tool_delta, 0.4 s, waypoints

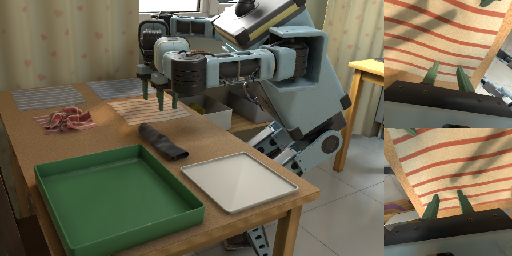R -130 478 1399, 0 100 -1, -86 -1 -51, 43. L -63 478 1287, 0 100 -1, 86 1 52, 43. Base. Camera 506, 2 40 92, 100 -5 0

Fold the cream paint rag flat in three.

R500500514500500500500 L500501514500500500500
